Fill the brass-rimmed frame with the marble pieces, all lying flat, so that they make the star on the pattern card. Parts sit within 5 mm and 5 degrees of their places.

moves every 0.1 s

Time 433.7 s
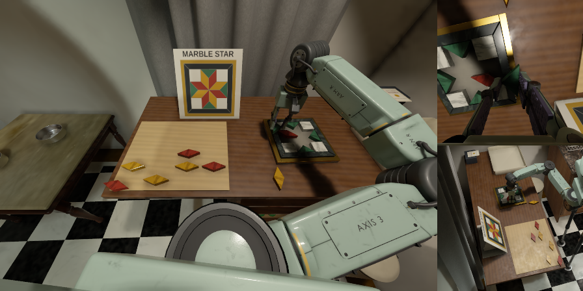C552 R561602355499600500401499512033e585559271

R535511491500480499500
R519514495500488499500
R506513498500495499500
R500509500
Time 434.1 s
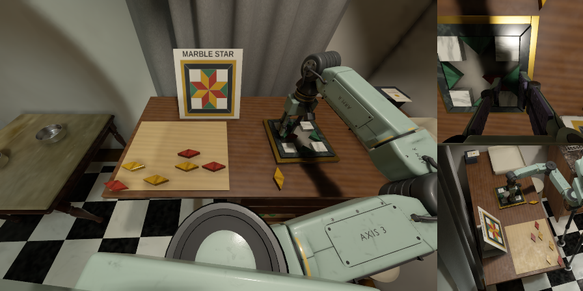C552 R568607353500600500400500497033e587563266

R499505500500499500500
R499502501
hold
R500500500
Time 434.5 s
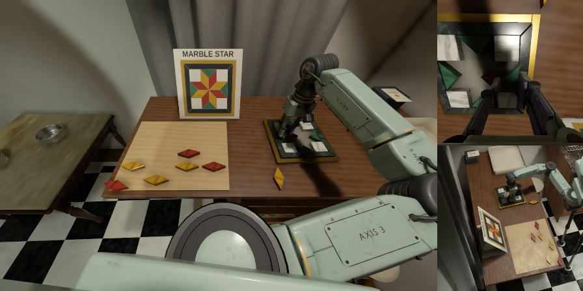C552 R568608353500600500400500496033e587564267

hold
hold
hold
R500502500
R500504500500501500500
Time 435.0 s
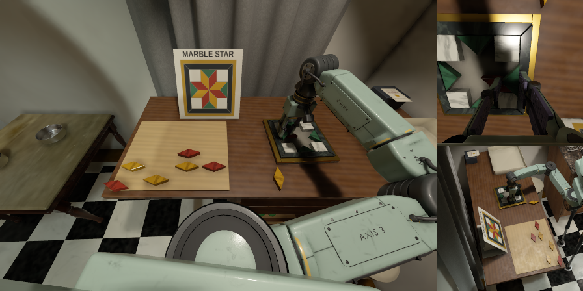C552 R568609353500600500400500496033e587564266

R500506500
R500507500
R500507500
R499506500
